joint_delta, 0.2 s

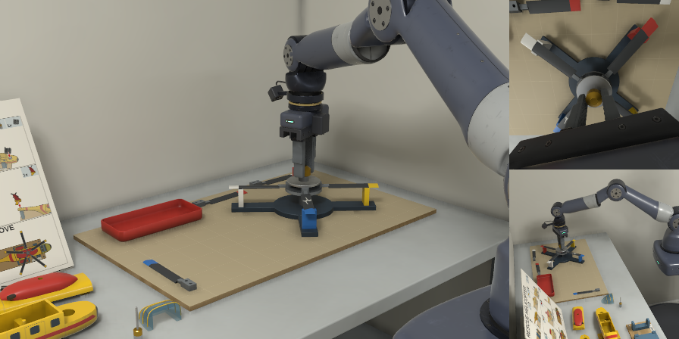R joints 11 68 36 0 76 146, 696 -120 93, 0 0 -100, 39 -92 0, 27. Torso joints 508. Base. Camera -385 719 533, 79 -53 -31, -56 -83 -1

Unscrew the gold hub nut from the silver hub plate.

R500501497501503205473 B500500500
